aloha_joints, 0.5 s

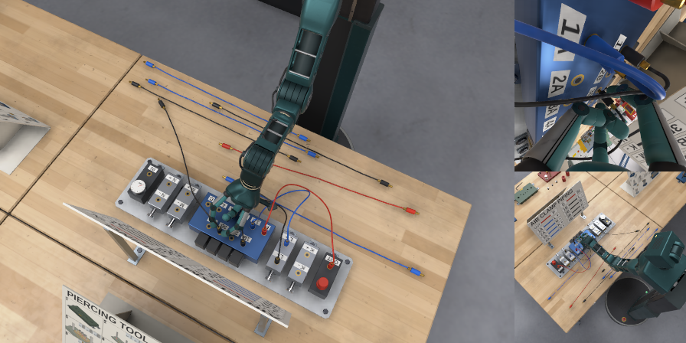R joints -4 25 84 -7 -98 13, 649 -4 68, 77 -18 -61, 61 -6 79, 30, tips 0 29 104, 18 10 153, -18 10 152. Torso joints 690. Base. Camera 975 245 1233, -40 -19 -90, -46 89 2
[-0.076, 0.440, 1.470, -0.115, -1.717, 0.228, 0.20, 0.000, 0.029, 0.104, 0.018, 0.010, 0.153, -0.018, 0.010, 0.152, 0.690, 0.000, 0.000, 0.000]

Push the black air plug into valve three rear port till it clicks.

[-0.047, 0.500, 1.449, -0.062, -1.822, 0.172, 0.20, 0.000, 0.030, 0.106, 0.017, 0.010, 0.152, -0.017, 0.010, 0.152, 0.690, 0.000, 0.000, 0.000]
